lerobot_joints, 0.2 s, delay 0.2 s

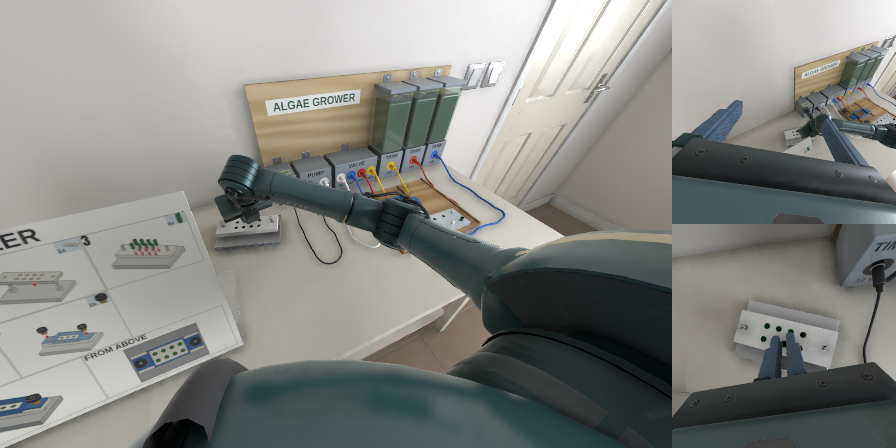R joints 63 12 -61 82 -145 85 48, 602 -22 936, 53 8 -85, 14 -99 0, 8. L joints 98 54 -35 123 -97 86 23, 413 173 1360, 82 -46 -35, -56 -79 -26, 110. Torso joints 395. Base. Head -26 43. Camera 103 -36 1328, 65 -32 -69, -44 -90 0
{"right_j1.pos": 62.6, "right_j2.pos": 12.2, "right_j3.pos": -61.2, "right_j4.pos": 82.4, "right_j5.pos": -145.2, "right_j6.pos": 84.8, "right_j7.pos": 48.4, "right_grip.pos": 8, "left_j1.pos": 98.1, "left_j2.pos": 54.3, "left_j3.pos": -34.9, "left_j4.pos": 122.5, "left_j5.pos": -97.3, "left_j6.pos": 85.9, "left_j7.pos": 23.1, "left_grip.pos": 100, "t1.pos": 395.2, "forward.pos": 0.0, "left.pos": 0.0, "turn_left.pos": 0.0, "pan.pos": -26.2, "tilt.pos": 43.5}

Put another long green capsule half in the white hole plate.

{"right_j1.pos": 61.4, "right_j2.pos": 12.6, "right_j3.pos": -61.5, "right_j4.pos": 82.2, "right_j5.pos": -145.4, "right_j6.pos": 83.6, "right_j7.pos": 48.5, "right_grip.pos": 7, "left_j1.pos": 98.0, "left_j2.pos": 54.3, "left_j3.pos": -34.9, "left_j4.pos": 122.5, "left_j5.pos": -97.3, "left_j6.pos": 85.9, "left_j7.pos": 23.1, "left_grip.pos": 100, "t1.pos": 395.2, "forward.pos": 0.1, "left.pos": 0.1, "turn_left.pos": 0.0, "pan.pos": -26.2, "tilt.pos": 43.5}
